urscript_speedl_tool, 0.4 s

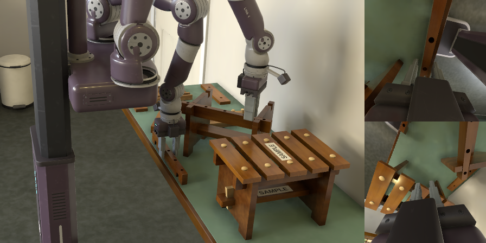R 228 589 1346, 0 100 1, 42 0 91, 23. L -6 809 1497, -1 100 0, -94 -1 -34, 37. Base. Camera 842, 2 42 91, 100 -5 0

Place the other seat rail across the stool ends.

speedl(in_tool([0.000, 0.000, 0.000, 0.00, 0.00, 0.00]), a=5) # right
rq_move(193) # right
speedl(in_tool([0.002, 0.000, 0.000, 0.02, 0.00, 0.00]), a=5) # left
rq_move(255) # left
set_base([0.000, 0.000, 0.000])
